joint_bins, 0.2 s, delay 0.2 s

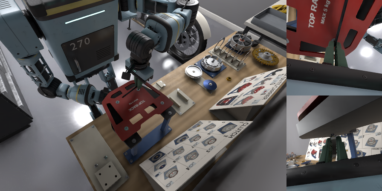R joints 7 6 -42 99 20 27 -20, 397 44 163, 74 49 46, 56 -83 -1, 11. L joints 106 22 -89 105 95 -91 -1, 400 47 254, 0 -1 -100, -100 -9 0, 4. Torso joints 505. Base. Camera 717 -216 771, -42 39 -82, 63 77 5

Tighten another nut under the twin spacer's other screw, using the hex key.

128 128 128 127 128 129 128 1 125 128 131 128 126 126 43 0 129 128 128 128
